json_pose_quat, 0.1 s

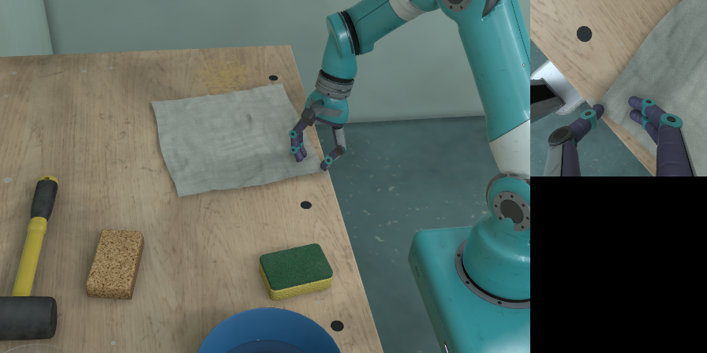R 304 -268 16, 22 19 -96, 80 -60 6, 30, tips 0 -25 123, 10 18 123, -10 20 123. Camera 553 650 840, -13 -72 -68, -99 14 4
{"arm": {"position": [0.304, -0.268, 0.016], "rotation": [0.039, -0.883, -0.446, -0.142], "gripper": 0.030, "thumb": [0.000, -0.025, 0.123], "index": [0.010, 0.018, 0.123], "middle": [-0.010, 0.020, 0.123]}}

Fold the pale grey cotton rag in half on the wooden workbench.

{"arm": {"position": [0.308, -0.272, 0.011], "rotation": [0.033, -0.871, -0.467, -0.145], "gripper": 0.012, "thumb": [0.000, -0.019, 0.123], "index": [0.010, 0.013, 0.123], "middle": [-0.010, 0.015, 0.123]}}
